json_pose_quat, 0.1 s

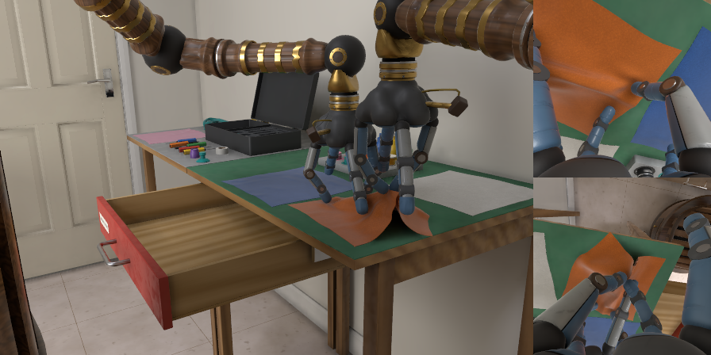R 570 -65 904, 0 0 -100, -73 68 0, 0, tips 0 -2 177, 124 0 173, 0 17 177, -124 0 173. L 621 102 839, 0 0 -100, -84 54 0, 46, tips 0 34 179, 146 0 158, 0 -31 178, -145 0 158. Base. Camera -70 -560 1134, 58 78 -26, 80 -60 -3
{"right": {"position": [0.570, -0.065, 0.904], "rotation": [0.001, -0.401, 0.916, 0.002], "gripper": 0.000, "thumb": [0.000, -0.002, 0.177], "index": [0.124, 0.000, 0.173], "middle": [0.000, 0.017, 0.177], "ring": [-0.124, 0.000, 0.173]}, "left": {"position": [0.621, 0.102, 0.839], "rotation": [0.003, 0.481, -0.877, 0.000], "gripper": 0.046, "thumb": [0.000, 0.034, 0.179], "index": [0.146, 0.000, 0.158], "middle": [0.000, -0.031, 0.178], "ring": [-0.145, 0.000, 0.158]}, "base": [0.000, 0.000, 0.000]}

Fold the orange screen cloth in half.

{"right": {"position": [0.571, -0.065, 0.904], "rotation": [0.001, -0.399, 0.917, 0.002], "thumb": [0.000, 0.000, 0.176], "index": [0.122, 0.000, 0.174], "middle": [0.000, 0.013, 0.175], "ring": [-0.122, 0.000, 0.174]}, "left": {"position": [0.622, 0.102, 0.842], "rotation": [0.002, 0.481, -0.877, 0.001], "gripper": 0.034, "thumb": [0.000, 0.030, 0.177], "index": [0.139, 0.000, 0.163], "middle": [0.000, -0.023, 0.175], "ring": [-0.138, 0.000, 0.164]}}
